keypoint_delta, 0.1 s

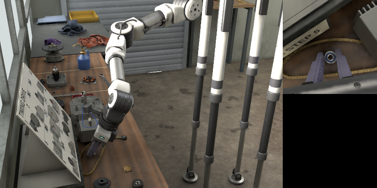R -170 673 942, -47 88 4, 8 0 100, 23. Base. Camera 690, 0 43 90, 100 0 0

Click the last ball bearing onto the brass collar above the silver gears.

R505488500502500523498500477 B500500500
